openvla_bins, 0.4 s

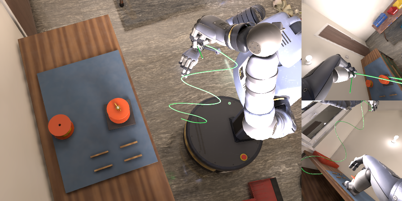R 172 -128 1561, -42 88 22, -25 12 -96, 43, tips 15 18 124, 24 76 125, 6 75 125, -10 40 66, -21 39 59. L 132 -158 877, -39 36 85, 49 86 -14, 0, tips 16 -44 125, 24 -51 126, 7 -48 126, -10 -43 56, -22 -42 51. Base. Camera 2355, 1 -36 -93

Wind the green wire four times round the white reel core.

128 128 128 128 128 128 114 128 128 128 128 128 128 128 128 128 128 128 128 128 128 128 128 128 128 128 128 128 0 128 128 128 128 128 128 128 128 128 128 128 128 128 128 128 128 128 128
